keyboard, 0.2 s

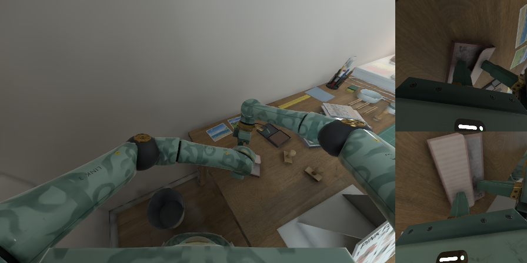R 197 552 336, -12 90 -42, -25 -44 -86, 0. L 181 561 270, 23 90 37, 25 -42 87, 0. Base. Head 0 50. Camera 588, 0 77 64, 100 0 0

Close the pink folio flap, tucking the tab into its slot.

R> f2 w2
